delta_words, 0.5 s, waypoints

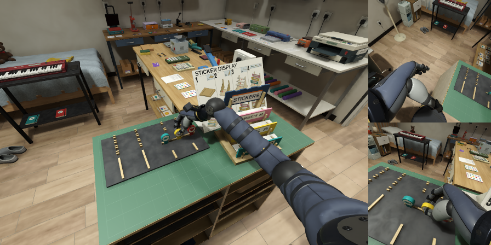R -24 514 527, -40 90 -19, -43 0 90, 7, tips 15 37 124, 24 59 125, 7 58 125, -10 40 59, -21 40 54. L -423 211 109, 47 77 43, 88 -36 -31, 96, tips 15 12 123, 21 -106 124, 4 -106 125, -13 -107 122, -28 -104 102. Base. Head -20 41. Camera 572, 0 66 75, 100 0 0

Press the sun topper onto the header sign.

R right 28 up 82 near 13 cw 1 close 7t503527488i498488495m499486493r499502497l500501498 L right 0 B500500500
